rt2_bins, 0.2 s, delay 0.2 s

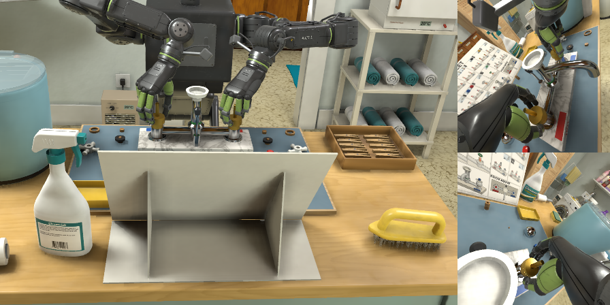R 491 -96 100, 1 1 -100, 71 -70 0, 39, tips 15 19 125, 23 73 125, 6 74 126, -10 40 65, -22 40 59. L 492 107 99, 1 -1 -100, -71 71 -1, 39, tips 15 -19 124, 24 -74 126, 6 -74 125, -10 -40 66, -22 -39 59. Base. Camera 1774 -72 744, -86 11 -50, 9 99 7

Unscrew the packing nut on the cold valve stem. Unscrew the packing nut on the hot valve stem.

0 128 128 128 128 128 119 203 128 128 128 128 129 127 128 129 127 128 128 128 128 128 128 127 128 128 128 128 119 204 128 128 128 128 128 128 128 128 128 128 128 128 128 128 128 128 128 128
